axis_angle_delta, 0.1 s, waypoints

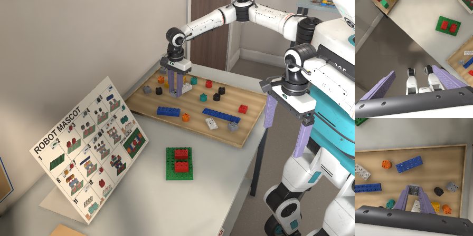R 422 -558 60, 1 0 -100, 44 -90 1, 30. L 368 60 277, 0 0 -100, 0 -100 0, 128. Base. Camera 977 673 1001, -32 -71 -63, -91 42 0

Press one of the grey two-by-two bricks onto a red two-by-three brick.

right position: 4.3 10.2 3.3; rotation: -0.01 0.02 1.00 11.5; gripper: 2.1
base: 0.0 0.0 0.0
